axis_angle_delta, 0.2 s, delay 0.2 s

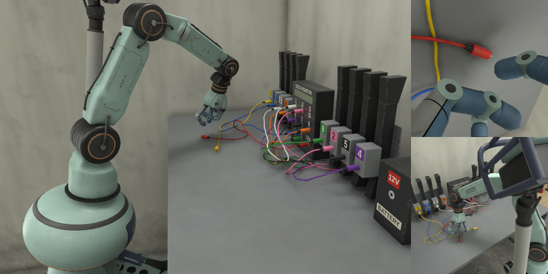R 339 274 60, -27 19 -94, -76 56 33, 35, tips 0 29 102, 21 12 133, -21 12 133. Base. Camera 202 -946 447, 9 94 -33, 99 -12 -6

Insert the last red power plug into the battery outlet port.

position: 0.2 0.0 -2.8; rotation: 0.35 -0.04 -0.94 0.7; gripper: 3.5; thumb: 0.0 0.0 0.0; index: 0.0 0.0 0.0; middle: 0.0 0.0 0.0
